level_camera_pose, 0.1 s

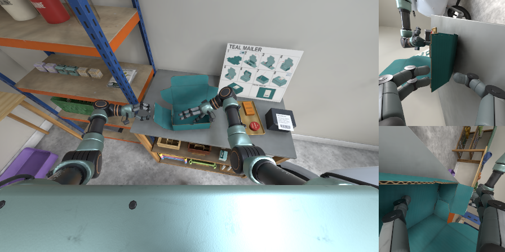R 0 612 402, -80 57 -19, -50 -81 -31, 126, tips 0 -71 147, 12 74 146, -12 74 147. L -214 599 430, 95 29 10, -29 96 -3, 39, tips 0 29 129, 12 -28 130, -12 -27 131. Base. Head 0 60. Camera 688, 0 86 50, 100 0 0
R500653350420557481450419469126t500500500i500500500m500500500 L447650357595529510471596497039t500500500i500500500m500500500 B500500500 E500500

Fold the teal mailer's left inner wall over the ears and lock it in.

R500656350419554480452417470126t500474485i500500501 L450656358594533510468594496039i500499500
